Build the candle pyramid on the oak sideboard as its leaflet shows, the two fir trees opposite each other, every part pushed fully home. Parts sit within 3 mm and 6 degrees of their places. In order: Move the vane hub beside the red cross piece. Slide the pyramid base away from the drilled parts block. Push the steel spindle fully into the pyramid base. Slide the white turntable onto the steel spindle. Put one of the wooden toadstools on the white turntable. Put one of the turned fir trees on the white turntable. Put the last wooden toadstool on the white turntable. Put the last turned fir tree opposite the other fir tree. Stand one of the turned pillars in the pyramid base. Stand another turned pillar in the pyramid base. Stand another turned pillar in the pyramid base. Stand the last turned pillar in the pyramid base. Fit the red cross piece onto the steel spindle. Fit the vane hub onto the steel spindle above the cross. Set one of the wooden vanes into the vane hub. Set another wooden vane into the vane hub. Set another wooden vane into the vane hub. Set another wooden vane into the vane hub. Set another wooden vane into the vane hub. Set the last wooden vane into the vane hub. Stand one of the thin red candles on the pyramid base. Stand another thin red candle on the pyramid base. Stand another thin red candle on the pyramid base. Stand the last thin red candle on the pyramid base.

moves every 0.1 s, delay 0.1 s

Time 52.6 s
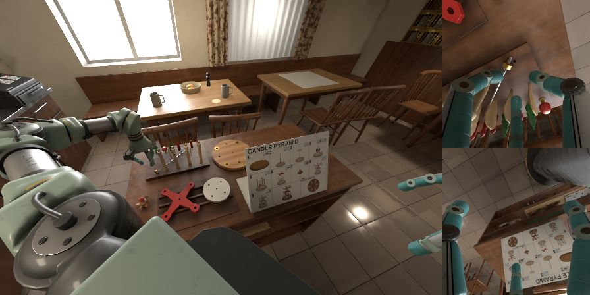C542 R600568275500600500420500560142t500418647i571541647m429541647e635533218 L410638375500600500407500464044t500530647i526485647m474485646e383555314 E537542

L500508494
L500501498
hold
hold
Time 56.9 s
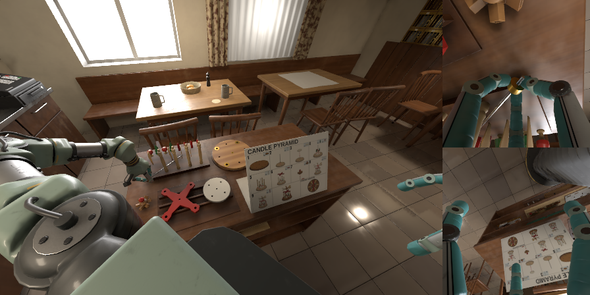C542 R600568275500600500420500560142t500418647i571541647m429541647e635533219 L408655362507599511410511458015t500515645i516492647m488493645e378557305 E537542

L486497476
L485497476
L485498476
L485498476
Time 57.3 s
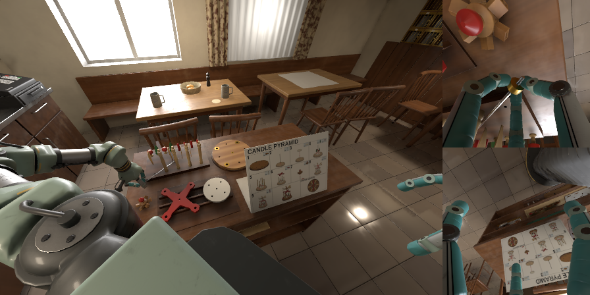C542 R600568275500600500420500560142t500418647i571541647m429541647e635533219 L403655354507599511410511458015t500515645i516492647m488493645e375555297 E537542

L486498477
L486498477t501490495i483512489m509501496
L486498477e495499480
L486498477e495499479
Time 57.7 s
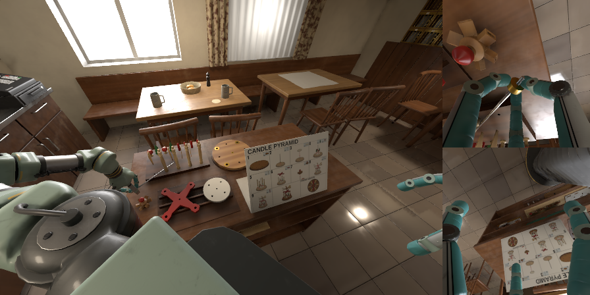C542 R600568275500600500420500560142t500418647i571541647m429541647e635533219 L397655347507599511410511458015t500515645i516492647m488493645e373554289 E537542

L488498480
L492498486
hold
hold
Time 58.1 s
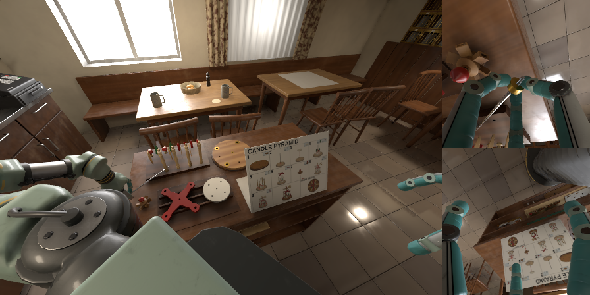C542 R600568275500600500420500560142t500418647i571541647m429541647e635533219 L394655341507599511410511458015t500515645i516492647m488493645e371553282 E537542

hold
L494501493
L488504486t501490495m508500497
L483506479500499500500
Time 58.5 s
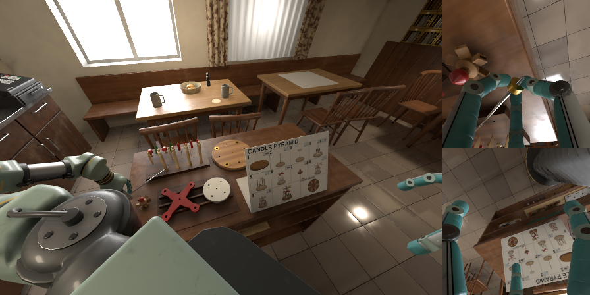C542 R600568275500600500420500560142t500418647i571541647m429541647e635533219 L392655339507599510410511458015t500515645i516492647m488493645e371553281 E537542

L483506478
L484506478500501500500
L487506480500503500500
L491506484499508501500
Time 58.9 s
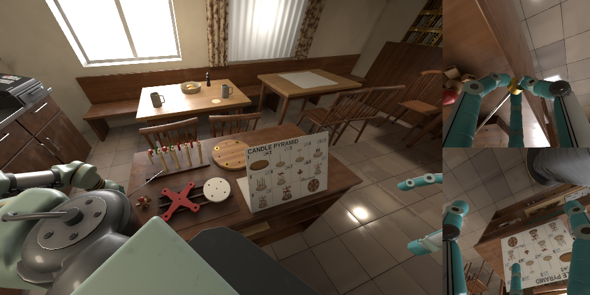C542 R600568275500600500420500560142t500418647i571541647m429541647e635533219 L387658333507599511410511458015t500515645i516492647m488493645e370552276 E537542

L495505490499513501500
L500503503499518501500t501490495i482512488m507499498e501501512
L502501515499520502500t501490495
L506499524498520502500t501490495
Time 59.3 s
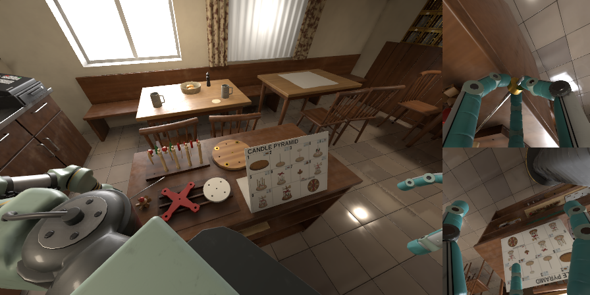C542 R600568275500600500420500560142t500418647i571541647m429541647e635533219 L385660331508599509404510473015t500515645i516492646m488493645e370552275 E537542

L507499527498520503500t501491495
L511499528498519503500t501491495
L513499528498517503500t501491495
L516498528498516504500t501491495i483513488
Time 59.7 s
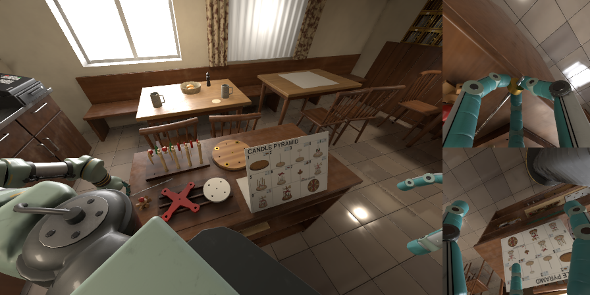C542 R600568275500600500420500560142t500418647i571541647m429541647e635533219 L388661340506600504400507497015t500514645i516491646m488493645e372552287 E537542

L516499527499515504500t501491495
L517499526499514504500t501491495
L517500524499512503500t501491496
L515501517499509502500t501491496m507498498
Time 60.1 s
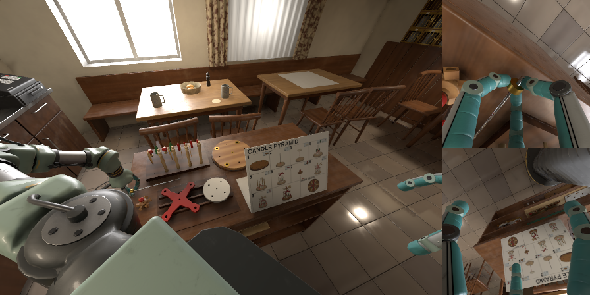C542 R600568275500600500420500560142t500418647i571541647m429541647e635533219 L393661350503600502401502515015t500514645i516491646m488493645e376553299 E537542

L513502510t501493497i486510492m505499498
Lt500498499i495504498m502500500
L504500500t500501500i501500500m499500500
Lt500502500i502499500m498499500
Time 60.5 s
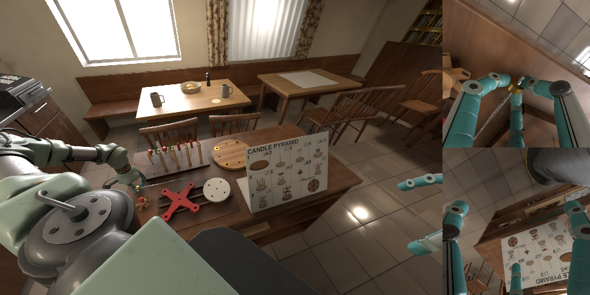C542 R600568275500600500420500560142t500418647i571541647m429541647e635533218 L397662354502600501402501521017t500515646i517491647m487493645e379554305 E537542

Lt500503500i502499500m497498500
Lt500504499i503498499m496497500
Lt500511500i508495499m491494501
Lt500510501i506496500m491494501
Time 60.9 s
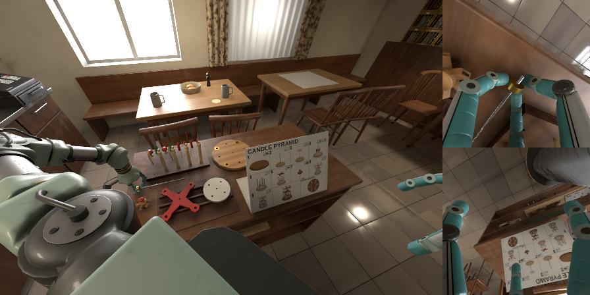C542 R600568275500600500420500560142t500418647i571541647m429541647e635533219 L397662354502600501402501521024t500519645i520489646m484491645e379554306 E537542

hold
Lm496498501
hold
Lt500501500
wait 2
L500488499e496499491
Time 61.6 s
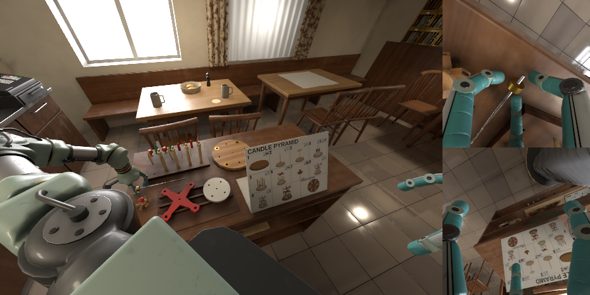C542 R600568275500600500420500560142t500418647i571541647m429541647e635533219 L397662354502600501402501521041t500529646i525486646m475486647e379554306 E537542

L500478499500501500500t500496500i497501500m504502500
L502472499501505500500i496502500m505503500
L504473499500510500500t500496500i496502500
L506479499500516501500t500499500m503501499
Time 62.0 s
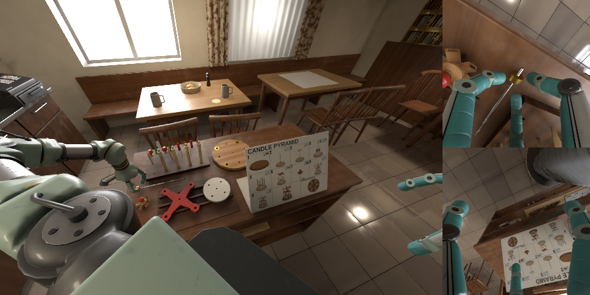C542 R600568275500600500420500560142t500418647i571541647m429541647e635533219 L398655354502600501403501524035t500526646i522487646m479488647e377553302 E537542

L507485500500520501500t500494498i493504497m507504497
L508491499500522501500t500499500i498501499m503502499
L507493499500522501500t500495498i493504497m507505497
L506494498500522501500t500502501i503498501m497498501
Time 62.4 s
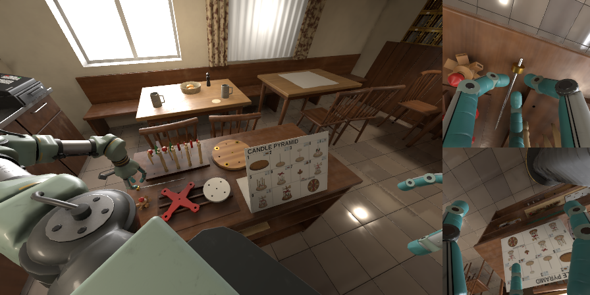C542 R600568275500600500420500560142t500418647i571541647m429541647e635533219 L400650354501600501411500546025t500522646i518490645m484491645e377550301 E537542

L506495496500523501500t500501501i502498502
L506496495500523500500i504498502m495497502e500499500
L505498495500523500500e500500500
L504498496500522501500e501500502
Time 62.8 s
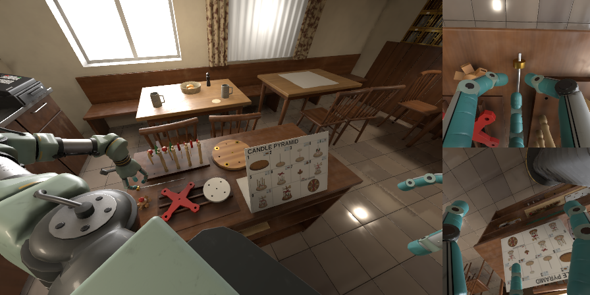C542 R600568275500600500420500560142t500418647i571541647m429541647e635533219 L402649353500600501428500569029t500523646i520489646m481489646e377549301 E537542

L504499495500522501500e501501503
L504500495499523501500
L504500495499523500500
L503501495499523501500
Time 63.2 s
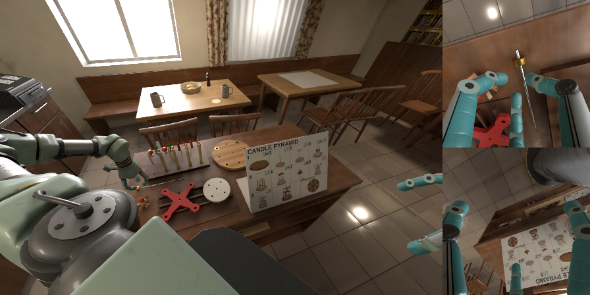C542 R600568275500600500420500560142t500418647i571541647m429541647e635533219 L403650352499600500450500586030t500523646i520489646m481489646e377550301 E537542

L503501495500522501500
L503501496500522501500
L504501496500522500500
L504500497500523500500
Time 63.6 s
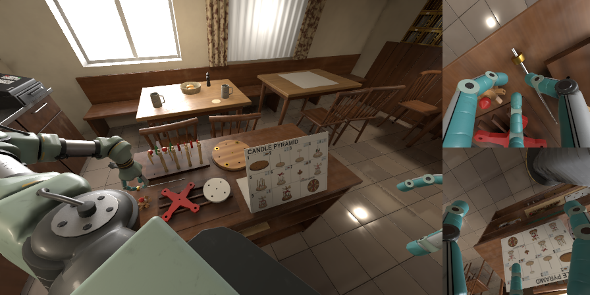C542 R600569275500600500420500560142t500418647i571541647m429541647e635533219 L404651351498600500475500597030t500523646i520489646m481489646e377549302 E537542

L505500498500523500500
L505500499499523501500
L505499500499522501500
L506498502499522501500
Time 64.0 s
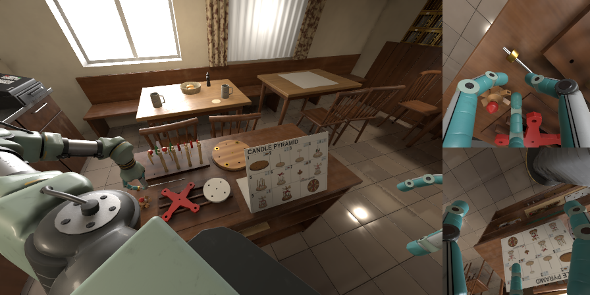C542 R600569275500600500420500560142t500418647i571541647m429541647e635533219 L406652351498600500503501600030t500523646i520489646m481489646e378548304 E537542

L507497504499522500500e502503505
L508497505499523500500
L508496506499523500500
L510494508500523501500
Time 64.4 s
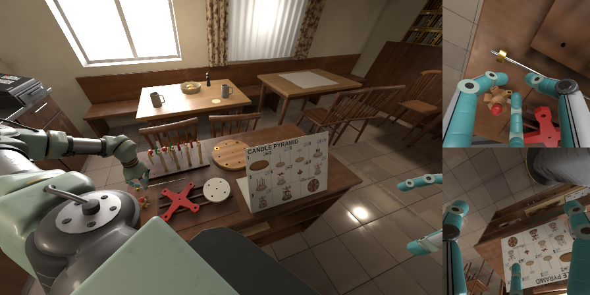C542 R600568275500600500420500560142t500418647i571541647m429541647e635533219 L408651352497600499531502595030t500523646i520489646m481489646e379548306 E537542

L511492510500522501500
L512491512499522501500
L512491513499522500500
L510497512499518500500
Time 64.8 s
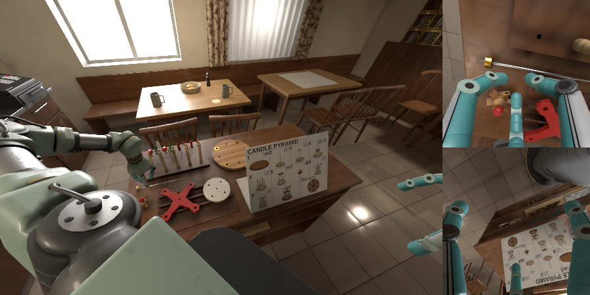C542 R600568275500600500420500560142t500418647i571541647m429541647e635533219 L412649356496600499556503583030t500523646i520489646m481489646e381549309 E537542

L507503509500514500500
L504505504
hold
hold
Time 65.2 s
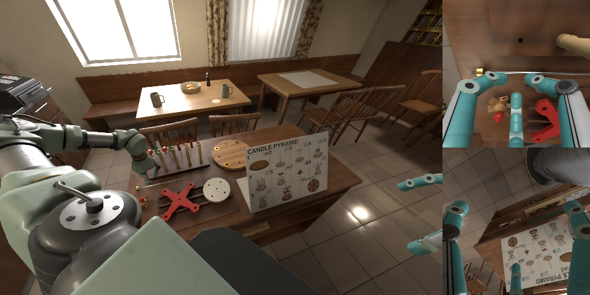C542 R600568275500600500420500560142t500418647i571541647m429541647e635533218 L415650360496600499568504573030t500523646i520489646m481489646e383550313 E537542

L500498498500500500500
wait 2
L499508499
L499517498500501500500
L499525497
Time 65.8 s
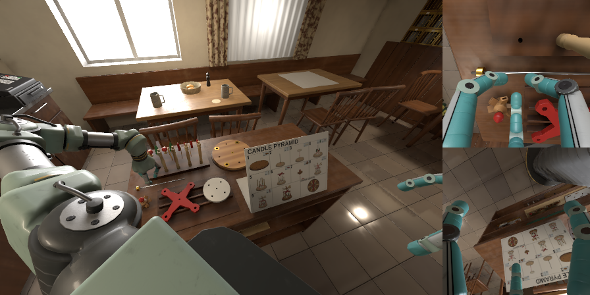C542 R600568275500600500420500560142t500418647i571541647m429541647e635533219 L414650360496600499568504573030t500523646i520489646m481489646e383551313 E537542

L499526497
L499523498
L500517498
L500509499
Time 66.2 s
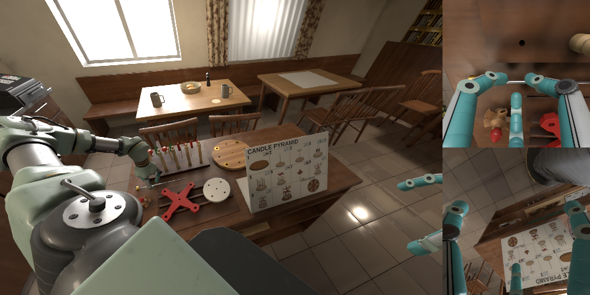C542 R600568275500600500420500560142t500418647i571541647m429541647e635533219 L414660359496600499569504572030t500523646i520489646m481489646e386553317 E537542

L500503498
hold
Lt500497500i497502500m503502500
Lt500496500i496502500m504502500
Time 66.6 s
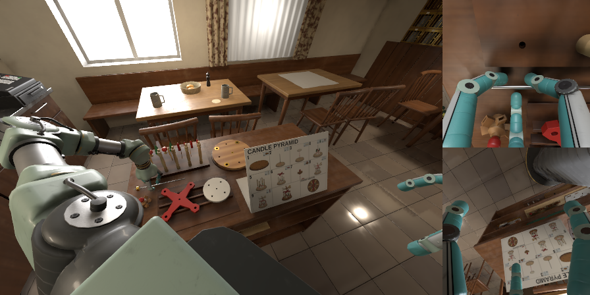C542 R600568275500600500420500560142t500418647i571541647m429541647e635533219 L414662359496600499569504572030t500523646i520489646m481489646e386554318 E537542

Lt500496500
Lt500496500i496502500m504502500
Lt500496500i496502500m504502500
Lt500496500i496502500m504502500
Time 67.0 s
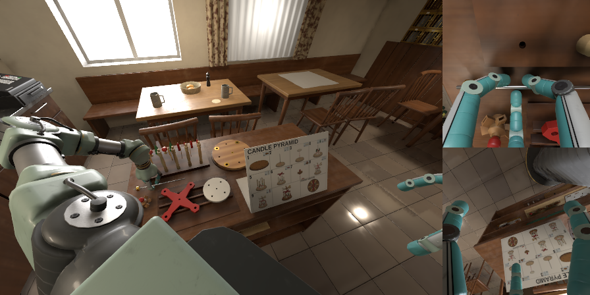C542 R600568275500600500420500560142t500418647i571541647m429541647e635533219 L414662359496600499569504572020t500518646i516491646m485491646e386554318 E537542

Lt500496500i496502500m504502500
Lt500496500i496502500m504502500
Lt500496500i496502500m504502500
Lt500496500i496502500m500501500
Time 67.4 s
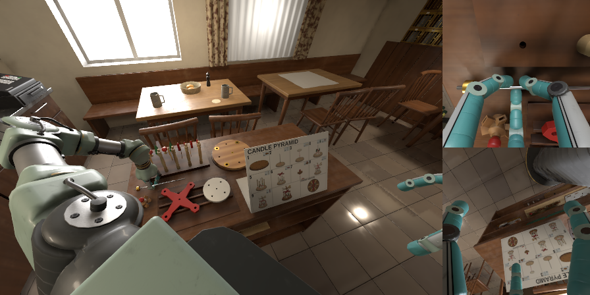C542 R600568275500600500420500560142t500418647i571541647m429541647e635533219 L414662359496600499569504572011t500513646i512493647m489493647e386554318 E537542

L500499499t500495500i500499500
Lt500495500i501499500
Lt500495500
Lt500498499i496502499m504502498
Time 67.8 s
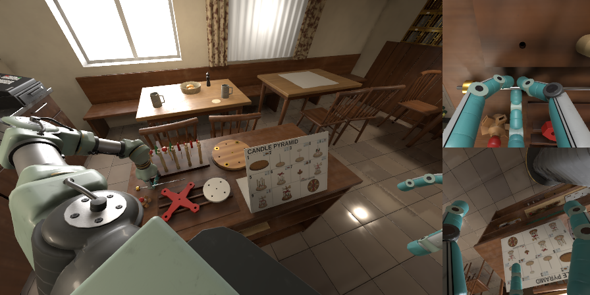C542 R600568275500600500420500560142t500418647i571541647m429541647e635533219 L414662359496600499569504572009t500510647i511493647m487493647e386554318 E537542

Lt500495497i491505496m510506495
Lt500492494i486508492m515509491
Lt500490494i487507492m516509491
Li489504494m516509491
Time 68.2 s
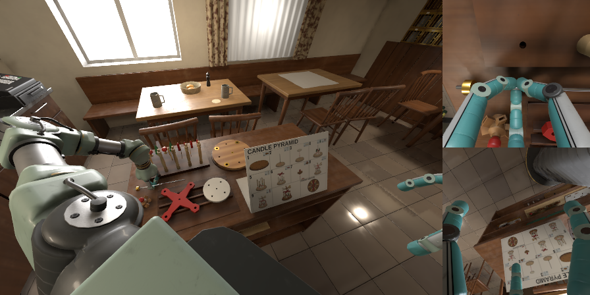C542 R600568275500600500420500560142t500418647i571541647m429541647e635533219 L414662359496600499569504572003t500508646i507497645m489493646e386554318 E537542

Li490503495m514509492
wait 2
L500491499
L500483499
L500478499i490502495m515511491
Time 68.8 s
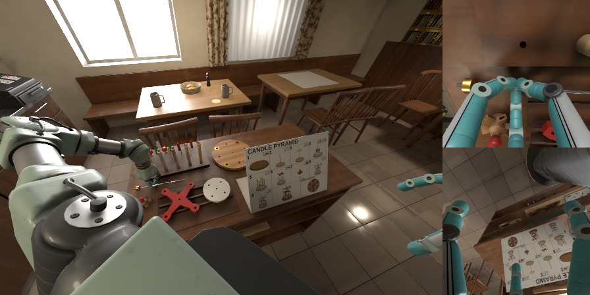C542 R600568275500600500420500560142t500418647i571541647m429541647e635533218 L414661359496600499569504572003t500508646i507497645m489493647e386554318 E537542

L501478498
L500484498i489505494
hold
L500497499
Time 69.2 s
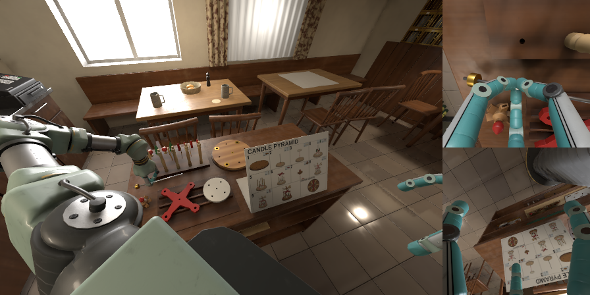C542 R600568275500600500420500560142t500418647i571541647m429541647e635533219 L414655359496600499569504572002t500508646i506498645m489494647e384552315 E537542

hold
hold
hold
hold
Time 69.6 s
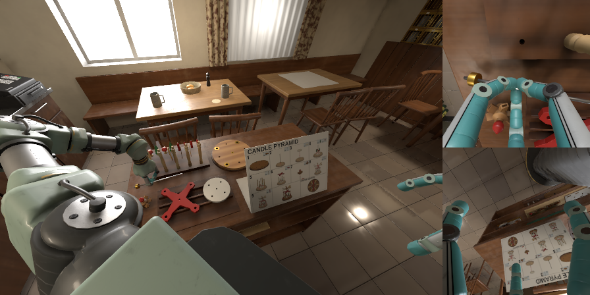C542 R600568275500600500420500560142t500418647i571541647m429541647e635533218 L414655359496600499569504572002t500508646i506498645m489494647e384551315 E537542

L500485498
L500471499e493495489
L500455499e489491481
L501447499
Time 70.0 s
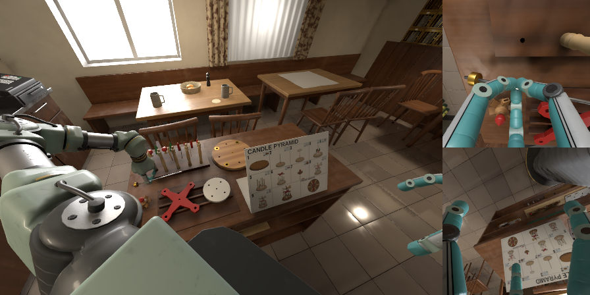C542 R600568275500600500420500560142t500418647i571541647m429541647e635533218 L414649359496600499569504572002t500508646i506498645m489494647e383550313 E537542

L501450499
L501461499
L501477499
L500489499
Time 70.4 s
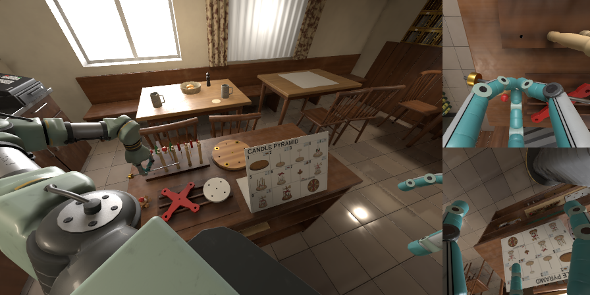C542 R600568275500600500420500560142t500418647i571541647m429541647e635533219 L414633359496600499569503572002t500508646i506498645m489494647e380546307 E537542

Lt499492496m515510490
hold
hold
hold
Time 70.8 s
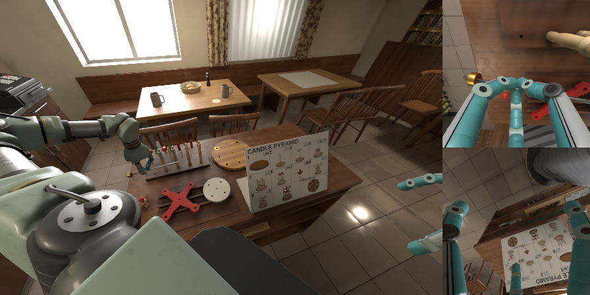C542 R600568275500600500420500560142t500418647i571541647m429541647e635533219 L414632359496600499569504572002t500508646i506498645m489494647e379546306 E537542

B503496502
B508488505
B513479510
B518471514
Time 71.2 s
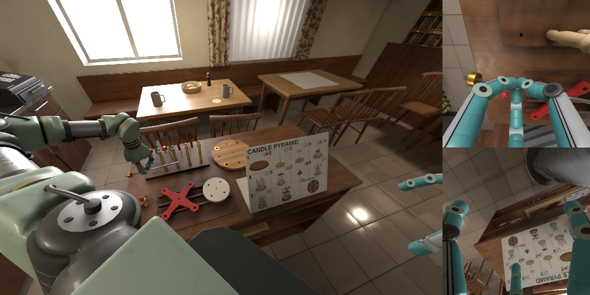C542 R601568275501600500420500560142t500418647i571541647m429541647e636533218 L415633359496600499569503572002t500508646i506498645m489494647e381546307 E537542

B524464517
B529457520
B532451523
B535447525
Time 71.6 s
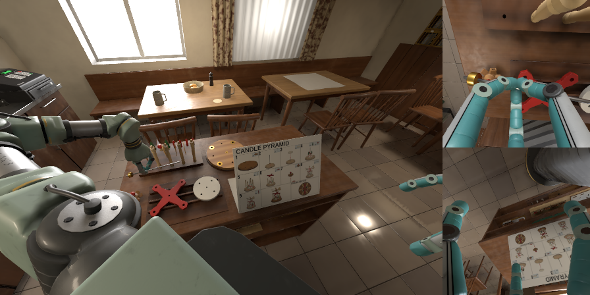C542 R601568275500600500420500560142t500418647i571541647m429541647e633533217 L415632359496600499569504572002t500508646i506498645m489494647e378546308 E537542

B538445527
B539443528
B539441528
B539442528
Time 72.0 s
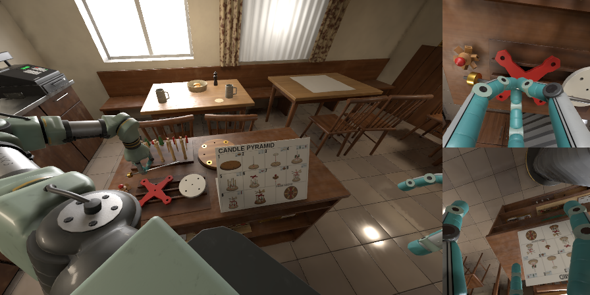C542 R600568275500600500420500560142t500418647i571541647m429541647e632533218 L414632359496600499569504572002t500508646i506498645m489494647e377546308 E537542

B538444527
B535447525
B532452523
Lt499492496i489504493m516509490 B529458520
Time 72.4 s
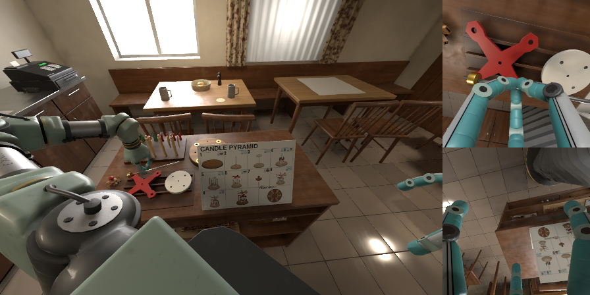C542 R599568275500600500420500560142t500418647i571541647m429541647e631533218 L413632359496600499569504572002t500508646i506498645m489494647e376546308 E537542

B524464517
B519471514
Lt500490495 B513479510
B508488506
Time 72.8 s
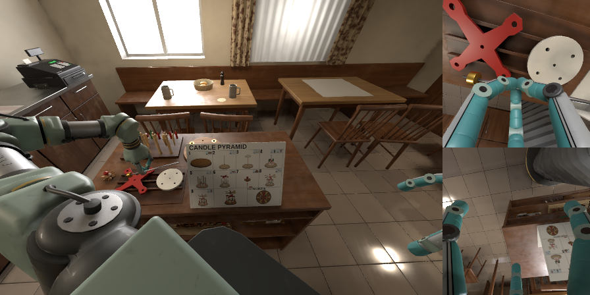C542 R599568274500600500420500560142t500418647i571541647m429541647e632533218 L413632359496600499569504572002t500508646i506498645m490493647e377546306 E537542

hold
hold
Lm513510491
hold
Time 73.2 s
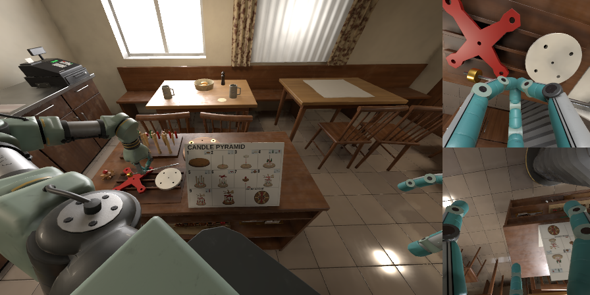C542 R599568274500600500420500560142t500418647i571541647m429541647e635533219 L414632359496600499569504572000t500507646i507498645m494494645e379546306 E537542

Lt500492496i490504494m509507495
Lt500491495i489505493m509506494
L502498498t500500501i501498502m497499503
Lt500497501i498500502m500501502
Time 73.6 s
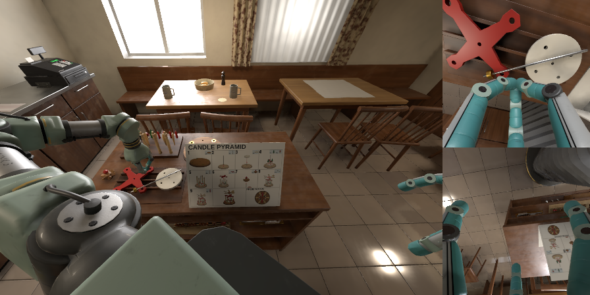C542 R600568275500600500420500560142t500418647i571541647m429541647e635533218 L414632359496600499569504572000t500507646i506497645m494496644e379546306 E537542

hold
Li496502500m503503500
Lt500495498i495503497m504503498
Lt500493497i493504496m506504497
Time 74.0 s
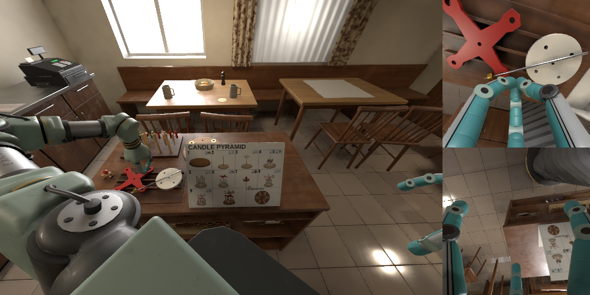C542 R600568275500600500420500560142t500418647i571541647m429541647e635533219 L414632359496600499569504572000t500507648i507496648m493495647e380546306 E537542

hold
Lt500494497
hold
hold
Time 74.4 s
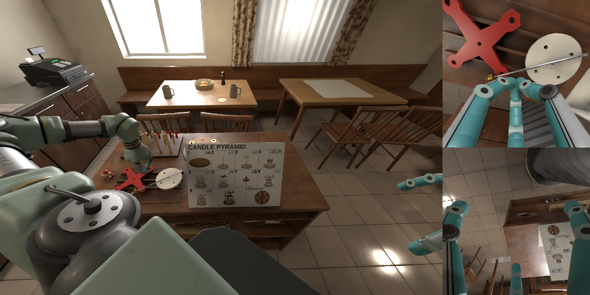C542 R600568275500600500420500560142t500418647i571541647m429541647e635533219 L414632359496600499569504572000t500506648i506496648m493495647e379546306 E537542

hold
hold
Lt500495497i494504497
Li494503497
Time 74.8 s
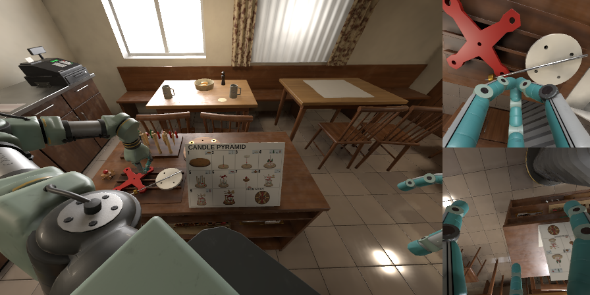C542 R600568275500600500420500560142t500418647i571541647m429541647e635533219 L414632359496600499569504572000t500506648i506496648m493495647e379546306 E537542

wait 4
Lt500495497
hold
L500499498500499500500t500496497i495503496m504503497
L500503496500496500500t500501498i500500498m500501498
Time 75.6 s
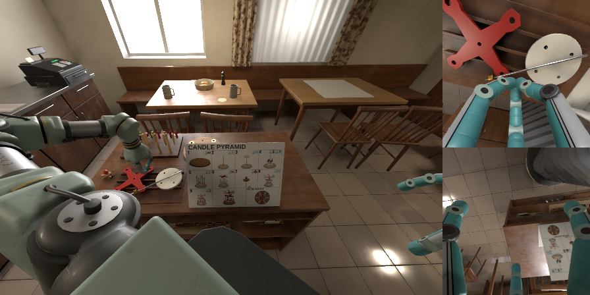C542 R600568275500600500420500560142t500418647i571541647m429541647e635533219 L414632359496600499569504572000t500507647i506496648m494495647e379546306 E537542

L500507495501493499500t500509499i507495499m493497499
L500510493501490499500t500513500i510493500m490495500
L499512492501488498500
L499514490501487498500
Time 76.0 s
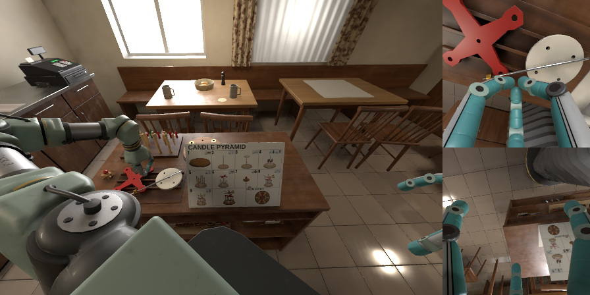C542 R600568275500600500420500560142t500418647i571541647m429541647e635533219 L414635358497600499564503577011t500514646i511493646m489494646e379546306 E537542

L499516490501487498500t500501500i503499500
L500516491501487498500i501500500
L500516493501489499500t500499500i500501500
L500516495501493499500
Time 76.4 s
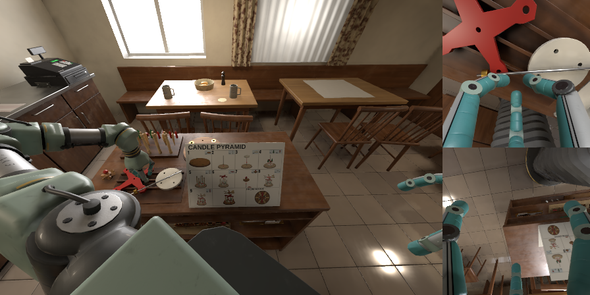C542 R600568275500600500420500560142t500418647i571541647m429541647e635533219 L414640355499600500550501586023t500520647i517490647m484491647e379547305 E537542

L500514496500496500500
L500509497
hold
hold
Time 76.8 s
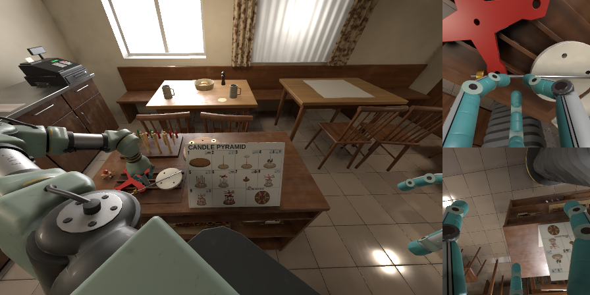C542 R600568275500600500420500560142t500418647i571541647m429541647e635533219 L414646354500600500544500590022t500519647i516490647m483491647e379548307 E537542

L500498499
hold
L500500499
L501507500501501499500
L502513500501502499500
